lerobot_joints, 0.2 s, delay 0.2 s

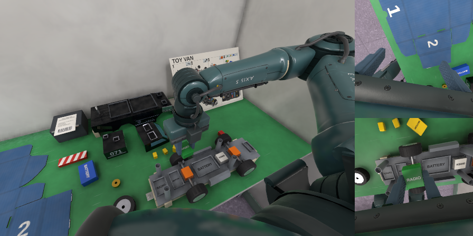R joints 102 50 -101 133 -86 84 78, 326 -165 159, 1 -1 -100, 6 -100 1, 35. L joints 89 93 -79 130 -83 99 -82, 299 377 198, -1 1 -100, 87 -49 -1, 110. Torso joints 383. Base. Head -25 43. Camera 105 -35 517, 67 -31 -68, -42 -91 0
{"right_j1.pos": 102.2, "right_j2.pos": 50.3, "right_j3.pos": -101.3, "right_j4.pos": 132.5, "right_j5.pos": -86.1, "right_j6.pos": 83.7, "right_j7.pos": 78.1, "right_grip.pos": 31, "left_j1.pos": 89.5, "left_j2.pos": 93.3, "left_j3.pos": -79.1, "left_j4.pos": 130.1, "left_j5.pos": -83.4, "left_j6.pos": 98.5, "left_j7.pos": -82.4, "left_grip.pos": 100, "t1.pos": 383.4, "forward.pos": 0.0, "left.pos": 0.0, "turn_left.pos": 0.0, "pan.pos": -25.0, "tilt.pos": 42.8}

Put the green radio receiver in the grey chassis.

{"right_j1.pos": 101.3, "right_j2.pos": 31.7, "right_j3.pos": -99.8, "right_j4.pos": 130.5, "right_j5.pos": -85.4, "right_j6.pos": 80.9, "right_j7.pos": 97.6, "right_grip.pos": 0, "left_j1.pos": 89.5, "left_j2.pos": 93.2, "left_j3.pos": -79.1, "left_j4.pos": 130.1, "left_j5.pos": -83.3, "left_j6.pos": 98.6, "left_j7.pos": -82.3, "left_grip.pos": 100, "t1.pos": 383.1, "forward.pos": 0.0, "left.pos": 0.0, "turn_left.pos": 0.0, "pan.pos": -25.0, "tilt.pos": 42.8}
